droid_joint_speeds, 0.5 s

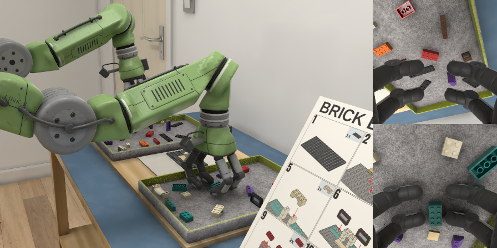R joints -3 -3 53 57 51 -135 -56, 525 -177 20, 0 0 -100, -33 94 0, 24, tips 18 -20 130, 18 19 131, -18 19 131, -18 -19 131. L joints 8 -24 85 52 52 -125 -77, 523 230 102, 22 -10 -97, 43 90 0, 24, tips 18 20 131, 18 -20 131, -18 -20 131, -18 20 131. Torso joints 683. Base. Camera 113 -865 425, 43 85 -31, 89 -45 1

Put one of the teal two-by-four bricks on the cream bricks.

[0.00, 0.00, 0.00, 0.00, 0.00, 0.00, 0.00, 0.94, 0.000, 0.016, 0.000, 0.000, -0.018, 0.000, 0.000, -0.018, 0.000, 0.000, 0.018, 0.000, 0.00, 0.00, 0.00, 0.00, 0.00, 0.00, 0.00, 0.81, 0.000, 0.000, 0.000, 0.000, 0.000, 0.000, 0.000, 0.000, 0.000, 0.000, 0.000, 0.000, 0.000, 0.000, 0.000, 0.000]
